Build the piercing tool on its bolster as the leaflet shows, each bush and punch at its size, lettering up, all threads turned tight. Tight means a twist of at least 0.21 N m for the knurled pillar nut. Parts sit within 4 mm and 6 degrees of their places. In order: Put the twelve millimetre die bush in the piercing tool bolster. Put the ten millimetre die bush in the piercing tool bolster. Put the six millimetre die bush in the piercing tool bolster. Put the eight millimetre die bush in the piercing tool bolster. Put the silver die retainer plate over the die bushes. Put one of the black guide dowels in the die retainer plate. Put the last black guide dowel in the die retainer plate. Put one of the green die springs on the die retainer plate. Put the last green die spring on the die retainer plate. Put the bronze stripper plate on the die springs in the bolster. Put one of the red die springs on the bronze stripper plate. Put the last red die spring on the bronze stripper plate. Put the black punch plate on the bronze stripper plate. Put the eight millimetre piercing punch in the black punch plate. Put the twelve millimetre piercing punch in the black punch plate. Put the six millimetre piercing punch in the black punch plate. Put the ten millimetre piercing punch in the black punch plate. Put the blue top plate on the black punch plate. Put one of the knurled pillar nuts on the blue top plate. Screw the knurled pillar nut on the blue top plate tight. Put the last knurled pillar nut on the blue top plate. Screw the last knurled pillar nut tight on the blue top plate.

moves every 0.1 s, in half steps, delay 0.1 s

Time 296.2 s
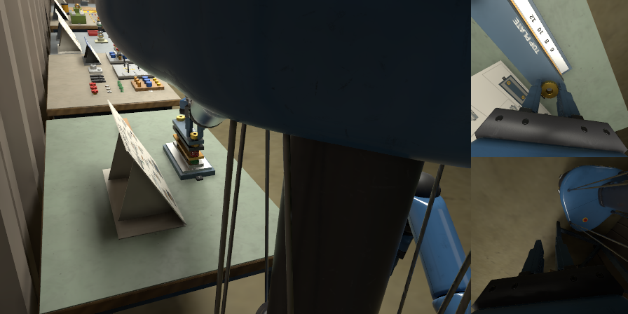C526 R598652429500599512441509420026e601623347 L471634567500600500592500462032e486580488

L499500499500514500490
L499500499500540500500
L500500500500568500500
L500500500500592500500
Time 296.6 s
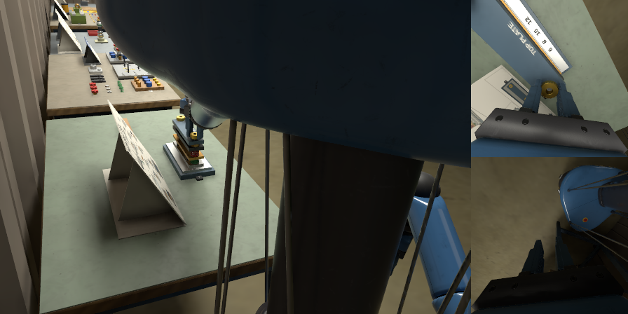C526 R598652429500599512441509420026e601623347 L471634566500600500586500449032e486580488

L497500500500606500500
L497500500500608500500
L497498500500608500500
L499498501500610500500
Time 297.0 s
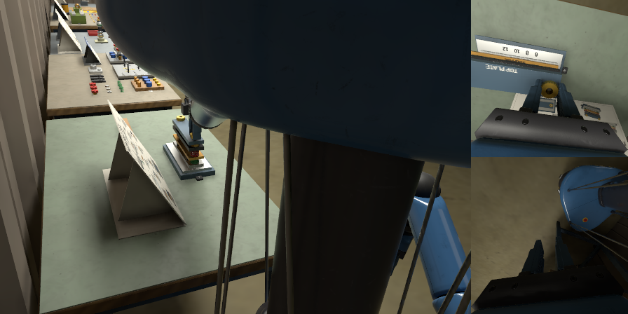C526 R598652429500599512441509420026e601623347 L471634566500600500527500404032e486580488

L499498501500610500500
L499498501500608500500
L499498501500608500500
L499498501500608500500
